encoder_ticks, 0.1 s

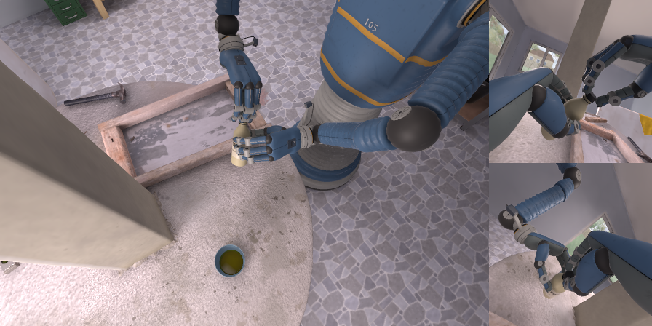R joints 123 18 18 107 -87 39 -2, 674 -30 316, 37 40 -84, 8 89 45, 23, tips 26 48 198, 37 98 200, 7 96 199, -22 92 194. L joints 87 15 31 104 -32 91 16, 709 15 236, 63 -70 -33, -74 -41 -54, 57, tips 28 -31 198, 37 -114 200, 7 -115 199, -22 -111 193. Torso joints 402. Camera 975 443 1100, -22 -35 -91, -83 55 -1
3452,2249,2251,3260,1056,2495,2023,23,26,48,198,37,98,200,7,96,199,-22,92,194,3038,2221,2404,3232,1684,3087,2233,57,28,-31,198,37,-114,200,7,-115,199,-22,-111,193,402

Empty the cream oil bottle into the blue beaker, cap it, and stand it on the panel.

3456,2244,2250,3260,1056,2489,2029,8,28,62,195,36,88,197,8,93,198,-22,92,194,3038,2221,2404,3232,1684,3088,2233,43,29,-62,191,37,-96,196,7,-106,197,-22,-109,193,402
